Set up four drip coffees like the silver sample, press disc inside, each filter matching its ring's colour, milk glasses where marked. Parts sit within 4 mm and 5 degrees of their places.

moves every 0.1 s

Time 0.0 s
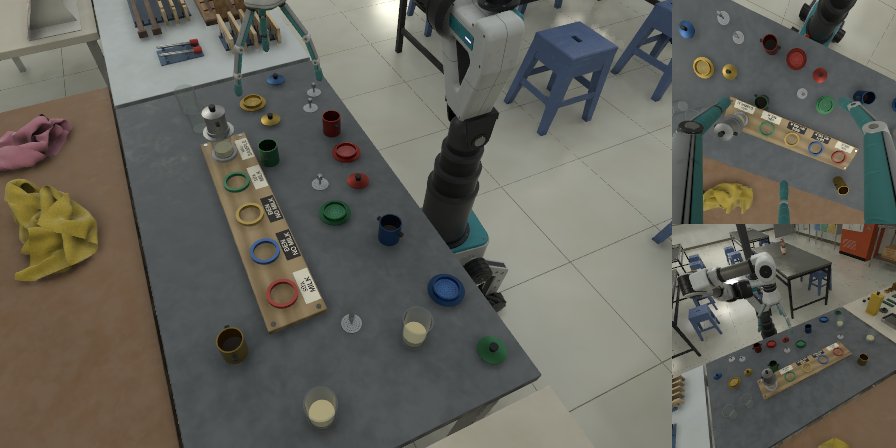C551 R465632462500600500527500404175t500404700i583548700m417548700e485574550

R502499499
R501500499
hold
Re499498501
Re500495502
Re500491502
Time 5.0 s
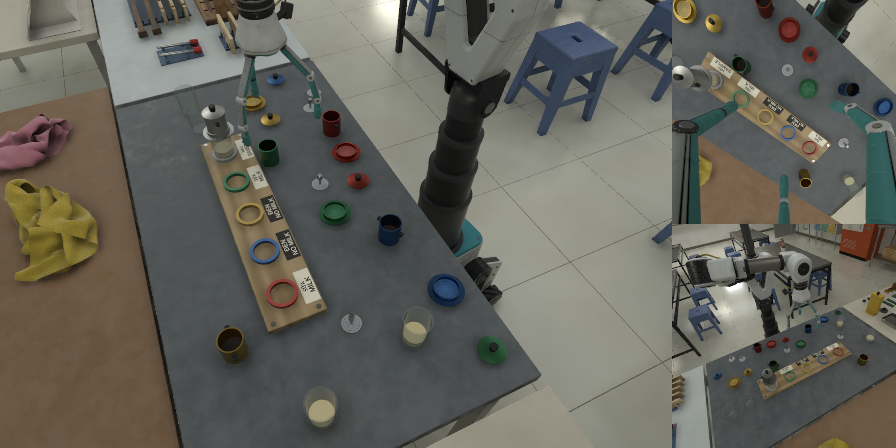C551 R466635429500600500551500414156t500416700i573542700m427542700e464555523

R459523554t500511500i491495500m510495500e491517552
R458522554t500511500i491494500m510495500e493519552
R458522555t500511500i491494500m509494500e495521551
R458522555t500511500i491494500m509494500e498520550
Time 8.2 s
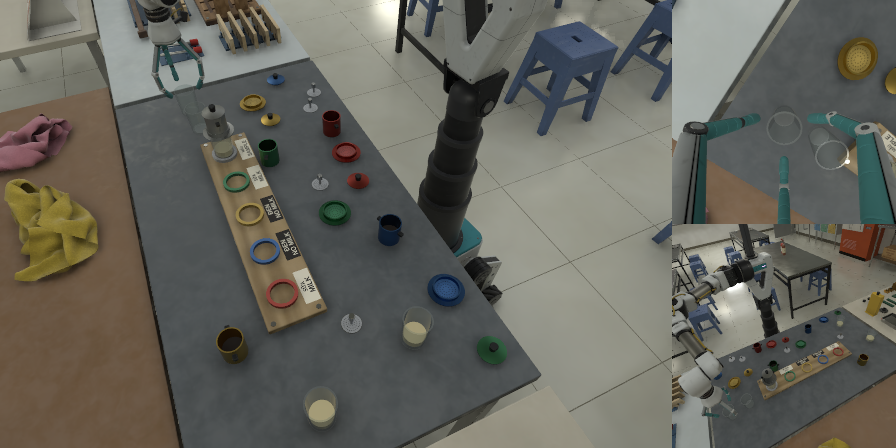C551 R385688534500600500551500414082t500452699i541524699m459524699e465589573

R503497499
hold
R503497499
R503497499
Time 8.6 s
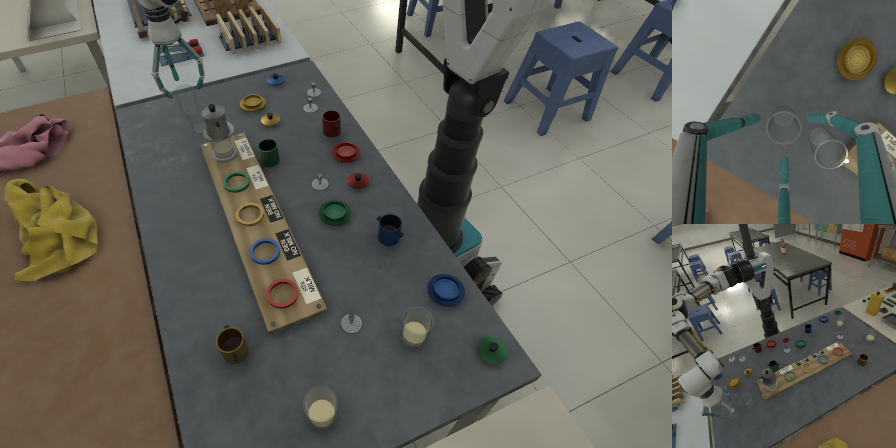C551 R385688534500600500551500414082t500452699i541524699m459524699e465589574

hold
hold
hold
R502511501t500503500i497498500m503498500
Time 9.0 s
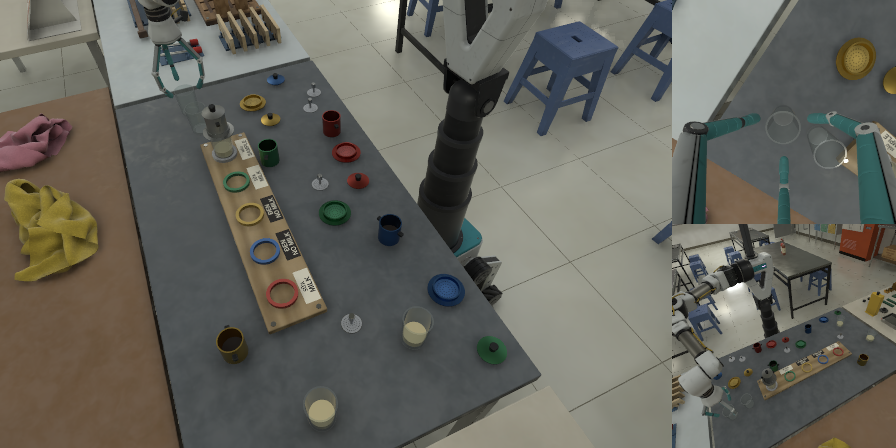C551 R385688533500600500551500414082t500452699i541524699m459524699e466589574

R502522502t500509500i492495500m508495500
R502527502t500512500i490494500m510494500
R502522501t500512500i490494500m510494500
R502512500t500512500i490494500m510494500
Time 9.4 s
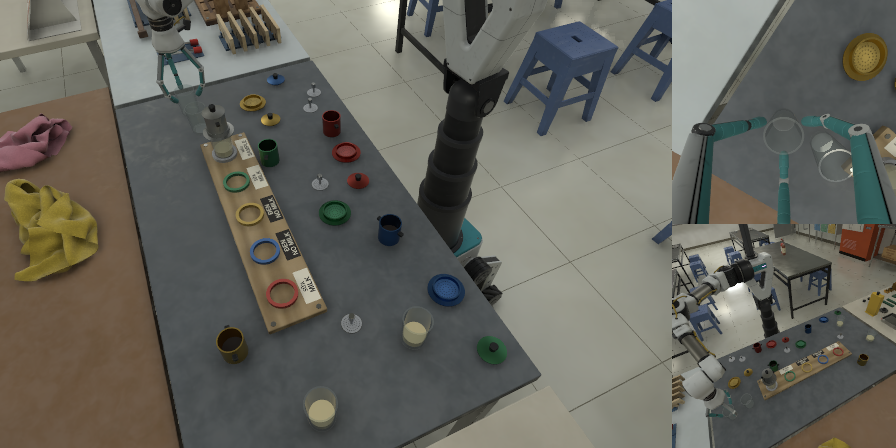C551 R385695534500600500551500414058t500465699i531518699m469518699e465592573

Rt500502500i496498500m504498500
Rt500505499i492496498m508496498
Rt500509497i487493496m513493496
hold
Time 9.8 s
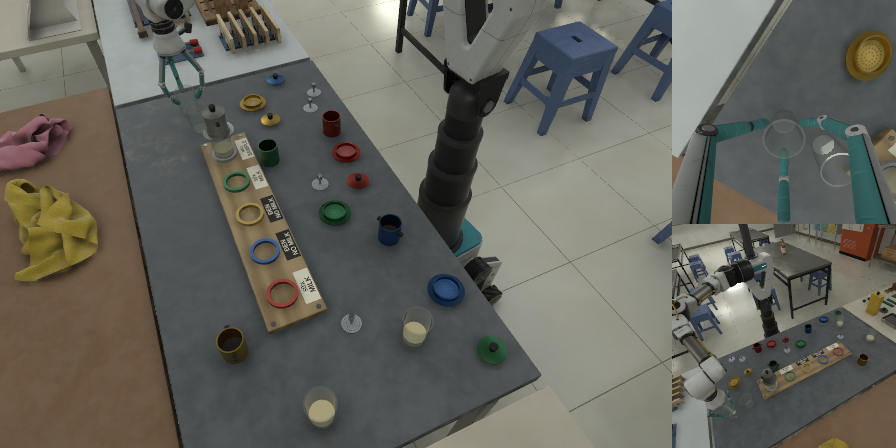C551 R385697534500600500551500414052t500468699i528516699m472516699e465593572

Rm513493497
hold
hold
R502488499
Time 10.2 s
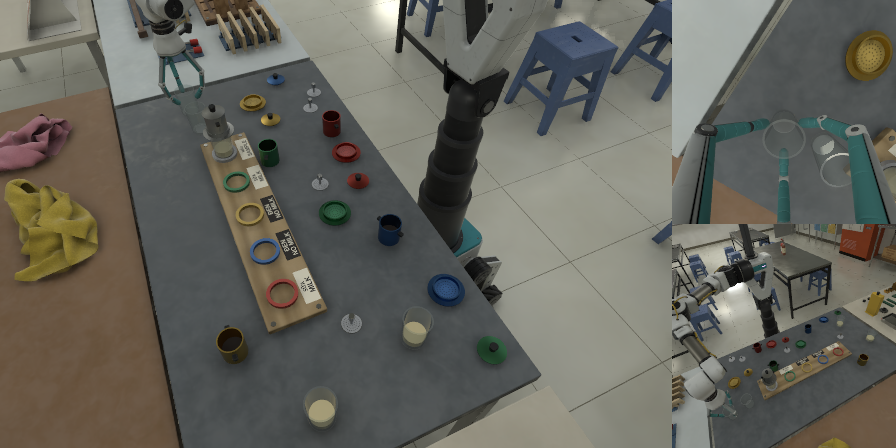C551 R385697534500600500551500414051t500468698i528516699m472516699e465593572

R502475499
R502456497
R503442493e502478502
R504436481
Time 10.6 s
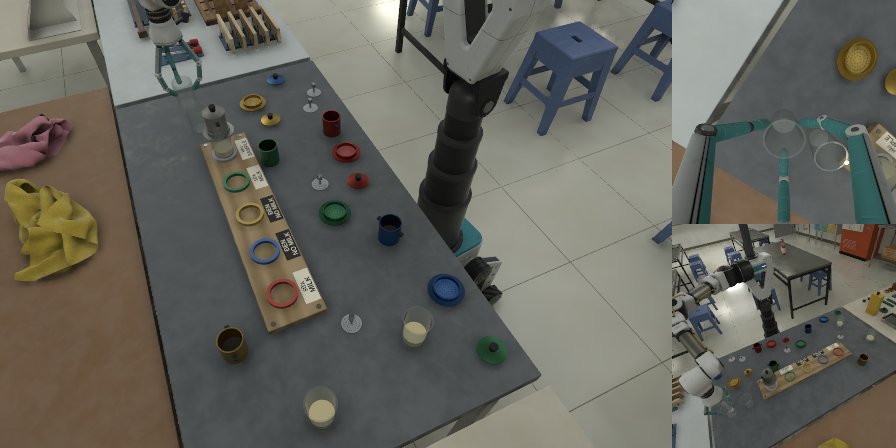C551 R386686533500600500551500414051t500468698i528516699m472516699e466589575

R505438467
R507447452
R509458442
R512468435e489485466
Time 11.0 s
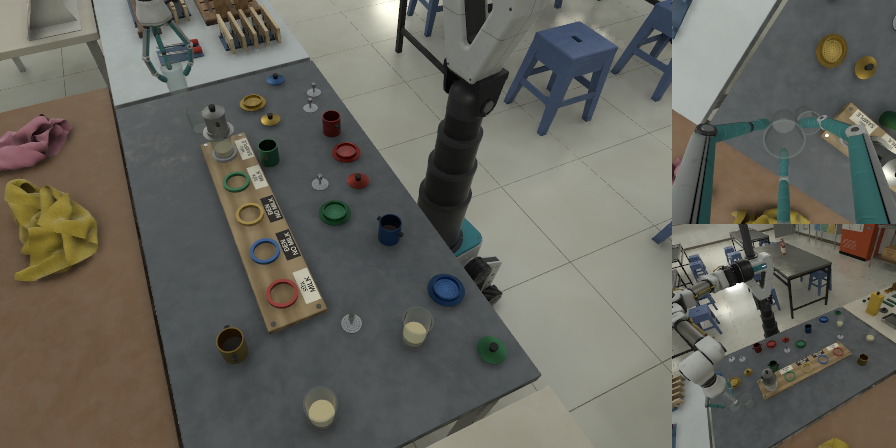C551 R387669521500600500551500414051t500468698i528516699m472516699e465582570

R515476432e488486462
R518483430
R521488430
R525494431
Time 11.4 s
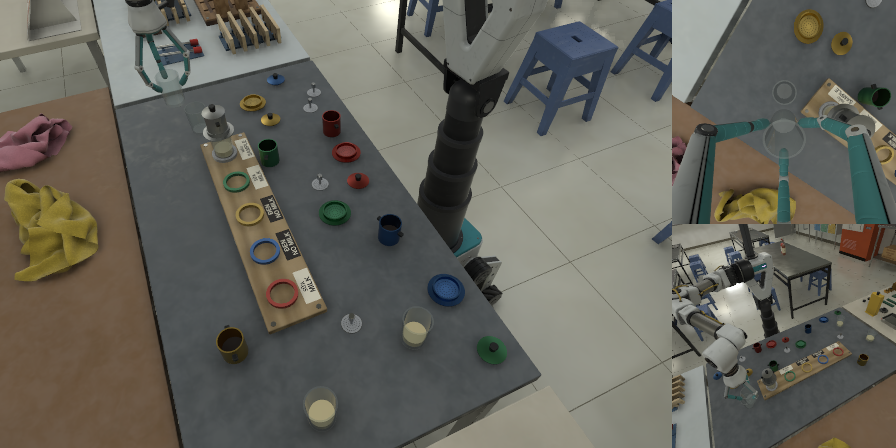C551 R390663501500600500551500414051t500468698i528516699m472516699e461578558

R528497432e492496463
R531501433e493496462
R534502434e495496464
R537505436e495500464
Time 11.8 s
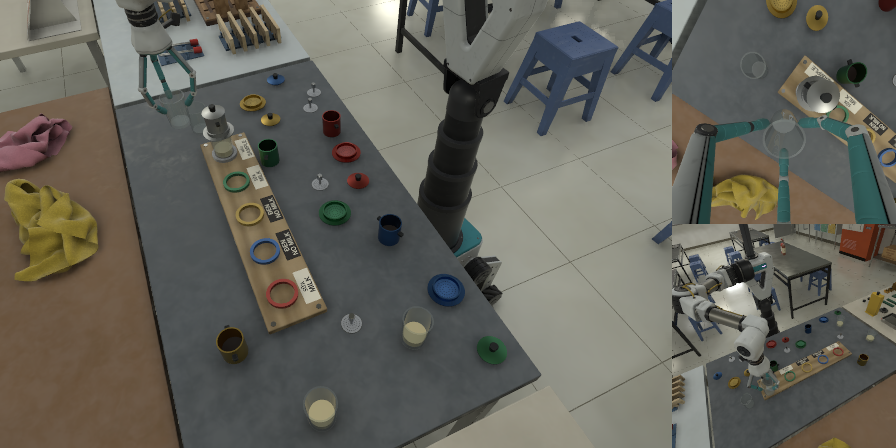C551 R400663477500600500551500414051t500468698i528516699m472516699e459576547

R540508438e496501465
R542510441e497502466
R544512443e498502466
R547515445e499503466
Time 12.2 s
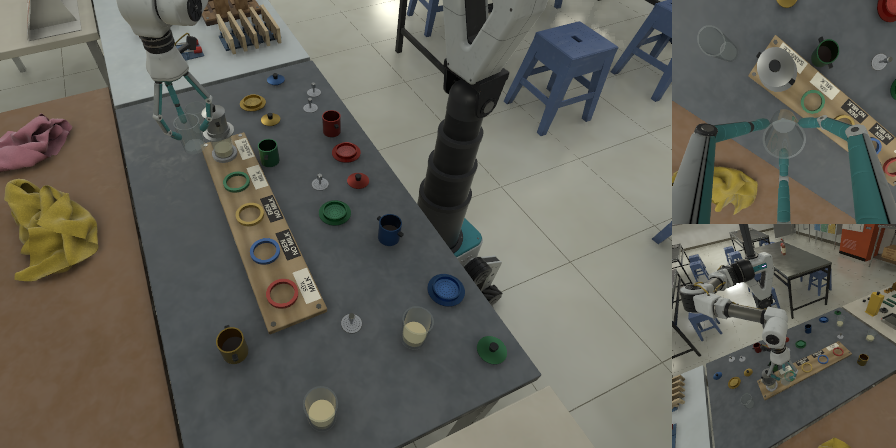C551 R412666457500600500551500414051t500468698i528516699m472516699e458576535

R549517447
R551520450
R552522452
R552525456e502509467
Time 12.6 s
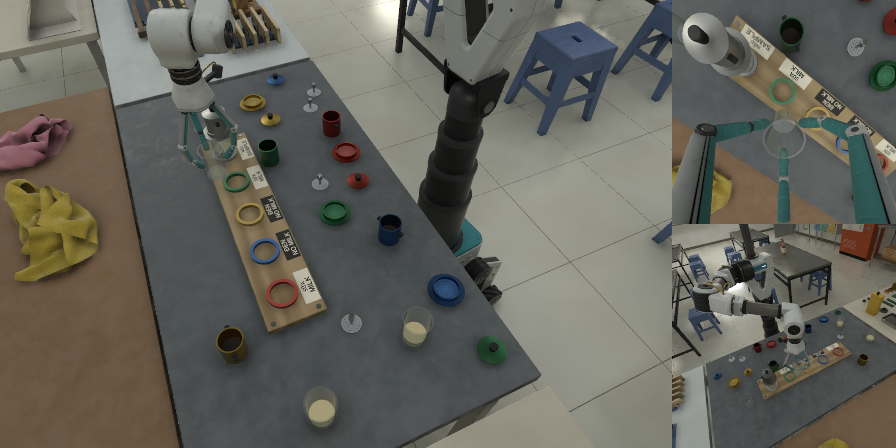C551 R427673440500600500551500414051t500468698i528516699m472516699e458577524

R550529459
R542531468
R532531477
R519524488
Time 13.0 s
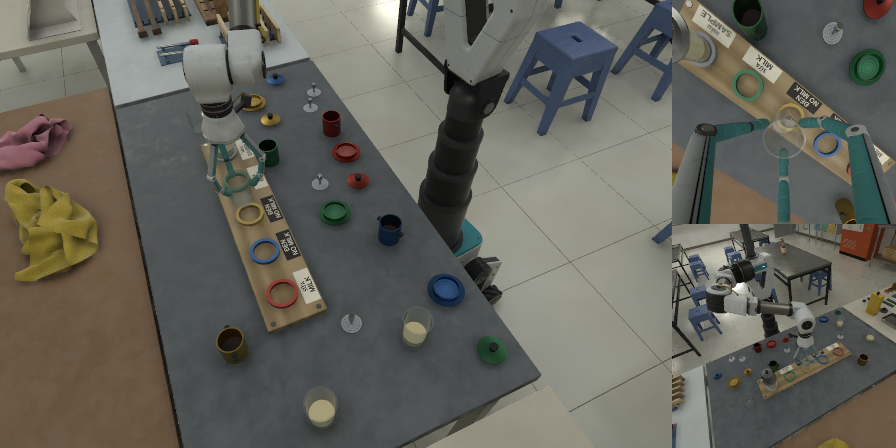C551 R440682429500600500551500414051t500468698i528516699m472516699e458581514

R510515494
R504507498
hold
hold
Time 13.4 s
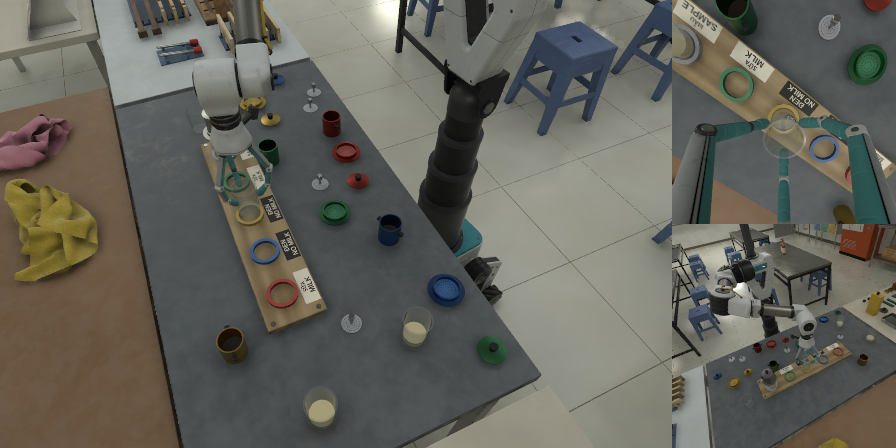C551 R443687427500600500551500414051t500468698i528516699m472516699e458584513

hold
hold
hold
R501502500t500508499i487494497m514494497
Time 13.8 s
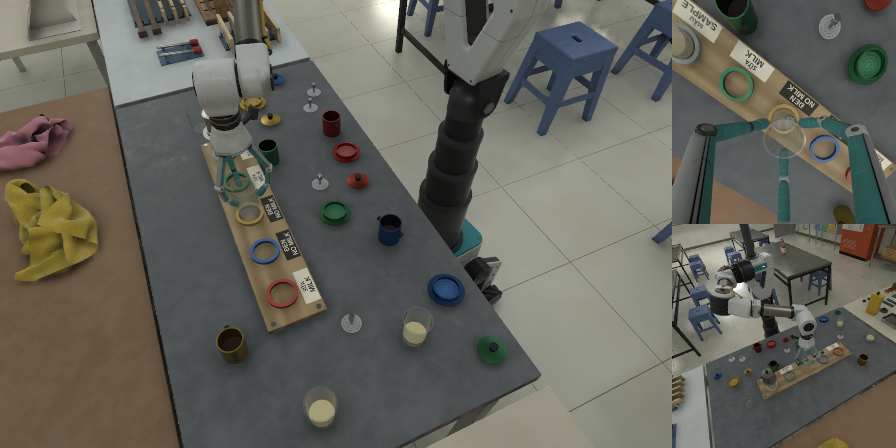C551 R443687427500600500551500414051t500468698i528516699m472516699e458584513

R501506500
R501511500
R501512500
R501510500
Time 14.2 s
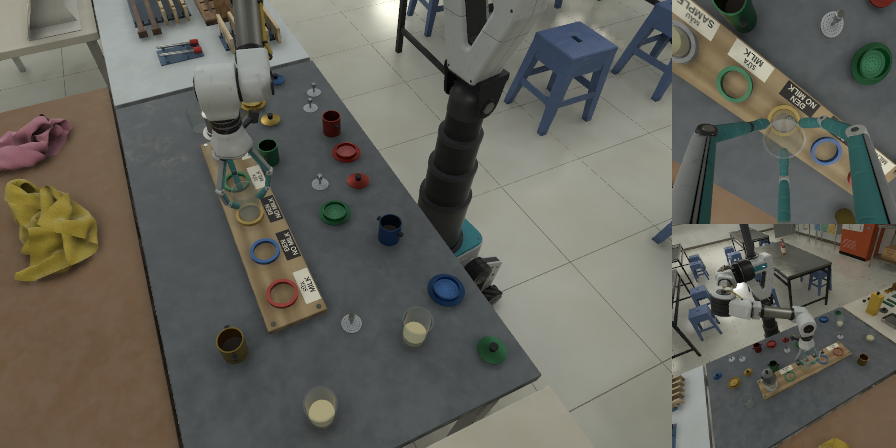C551 R443690427500600500551500414051t500468699i528516699m472516699e458585512

R501507500
hold
hold
hold
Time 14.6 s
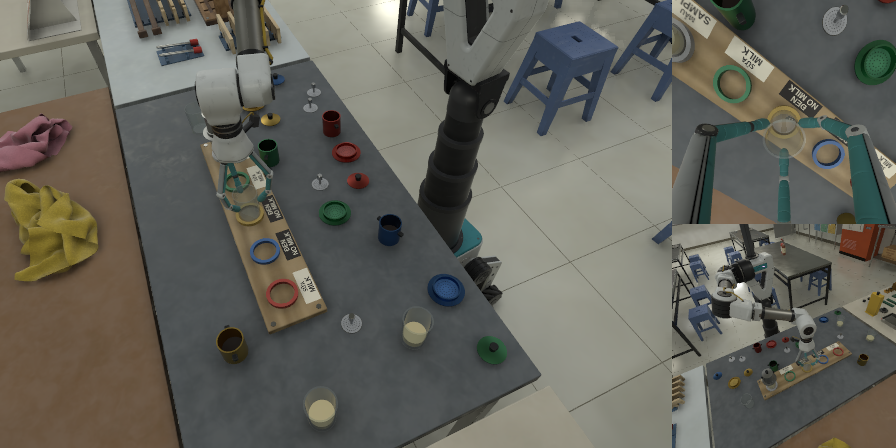C551 R443693427500600500551500414051t500468699i528516699m472516699e458587512

hold
hold
hold
R501499500
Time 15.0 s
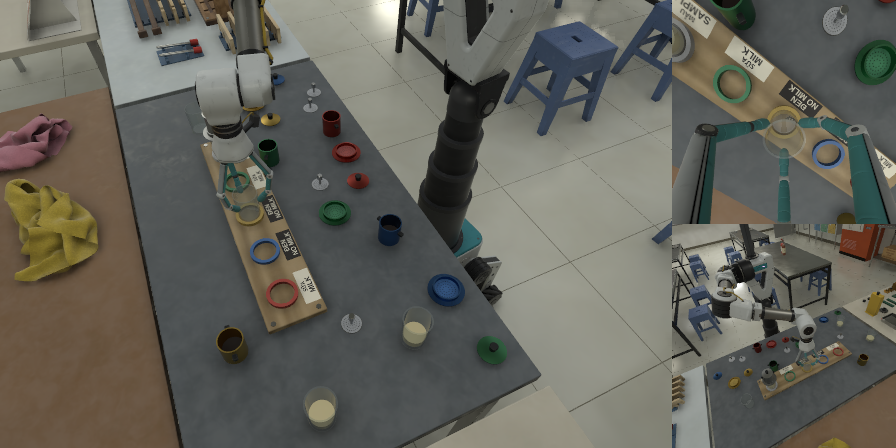C551 R443693427500600500551500414051t500468699i528516699m472516699e458587512

hold
hold
R501500500t500504500i493497499m507496499
Rt500499500i500500501m500500501
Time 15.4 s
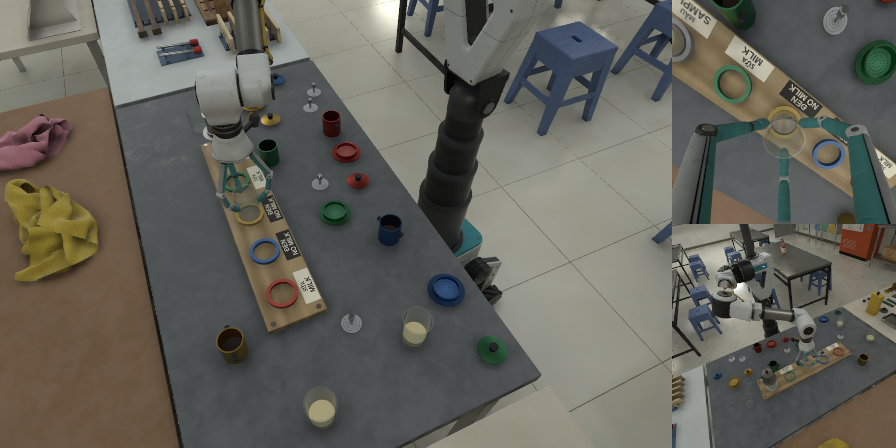C551 R443693427500600500551500414052t500468699i528516699m472516699e458587512

Ri501500500m499501500
Rt500498500i501501500m499501500
R502498500t500498500i502501499m499501499
R502495500t500497500i502501500m498501500e500496499
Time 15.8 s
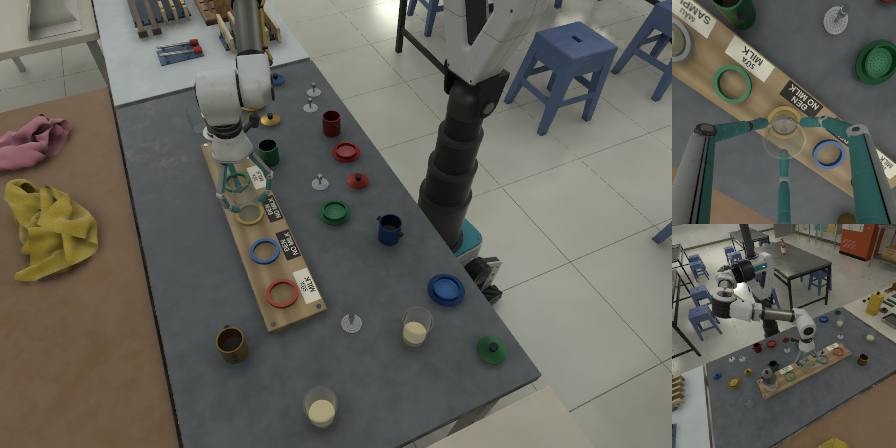C551 R443693427500600500551500414056t500466699i530517699m470517699e458587512

R502486500t500492500i507504500m493504500e501490501
R501476501t500487500i511507500m488507500
R502469508t500488500i511506500m489506500
R504467518
